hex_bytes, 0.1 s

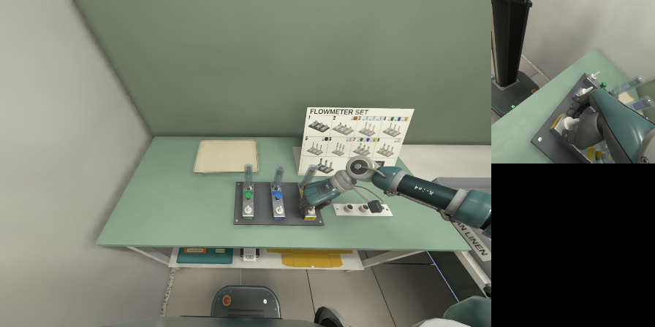R 233 564 252, 0 100 -2, -99 0 -16, 27, tips 16 24 125, 24 65 125, 6 66 125, -10 42 56, -22 41 51. Base. Camera 1477, 0 77 64, 100 0 0

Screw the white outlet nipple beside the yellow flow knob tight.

800800800800800800AA27F47DE7FF80083F8078018338038067EC8147F77FE811800800800
